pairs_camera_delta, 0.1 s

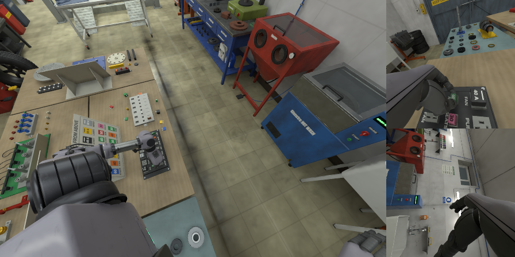R 507 361 364, 95 17 25, 19 -98 -4, 96, tips 15 -12 123, 26 105 124, 5 106 125, -16 106 122, -40 102 103. L -262 246 854, -27 62 74, -72 -64 27, 0, tips 12 -36 124, 21 -56 125, 5 -45 63, -12 -43 56, -28 -41 50. Base. Camera 1763, 0 -49 -87

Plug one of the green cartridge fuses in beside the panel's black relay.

R: position x=+0 y=+1 z=-1 thumb thumb_x=+0 thumb_y=+0 thumb_z=+0 ring ring_x=+0 ring_y=+0 ring_z=+0 | L: position x=-1 y=+5 z=+5 rotation rx=+0.1 ry=+0.0 rz=-0.1 thumb thumb_x=+10 thumb_y=-31 thumb_z=-14 index index_x=-2 index_y=+29 index_z=-16 middle middle_x=+0 middle_y=+0 middle_z=+0 ring ring_x=+0 ring_y=+0 ring_z=+0 little little_x=+0 little_y=+0 little_z=+0 | base forward=+0 left=+0 turn_left=+0.0
